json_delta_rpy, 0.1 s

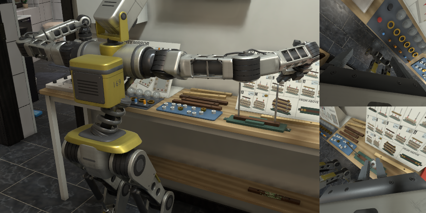R 387 -562 225, 52 53 -67, 71 -71 0, 18. L 320 380 215, 0 0 -100, 48 -88 0, 110. Base. Camera -1070 -848 670, 80 47 -36, 49 -87 -4

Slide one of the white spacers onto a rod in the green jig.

{"right": {"position": {"x": 3.7, "y": 3.5, "z": -0.9}, "grip": 0.14}}
